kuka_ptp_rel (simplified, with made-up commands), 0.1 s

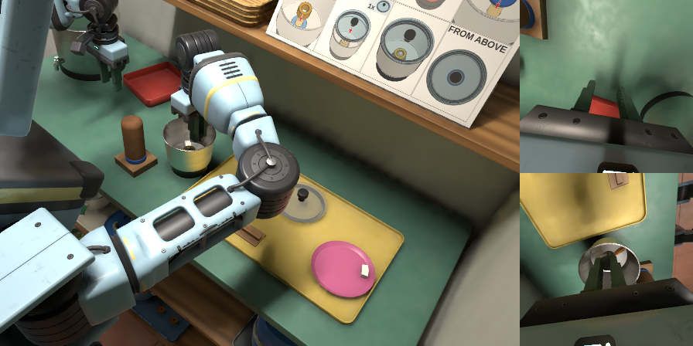R joints 130 18 -80 89 93 -101 -18, 542 -52 867, 1 -1 -100, -100 2 -1, 14. L joints 136 49 -91 101 -83 95 -127, 538 257 847, 0 0 -100, 0 100 0, 40. Torso joints 252. Base. Camera 9 -576 1505, 59 38 -71, 63 -77 12

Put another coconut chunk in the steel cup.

R: PTP_REL {A1 -1.97, A2 0.40, A3 -0.83, A4 0.88, A5 -1.76, A6 1.48, A7 0.20}
R: GRIP(11.9)
L: PTP_REL {A1 0.02, A2 0.04, A3 0.01, A4 0.08, A5 0.01, A6 0.01, A7 0.04}
